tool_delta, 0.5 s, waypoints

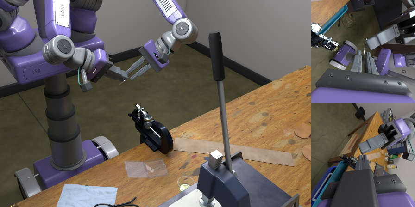R -86 531 891, 76 55 35, 62 -77 -12, 1. L -59 541 925, -75 66 -10, -65 -70 29, 14. Camera 765, 2 58 81, 100 -4 0

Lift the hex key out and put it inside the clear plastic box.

R498501500499500502499 L499500481500500500506
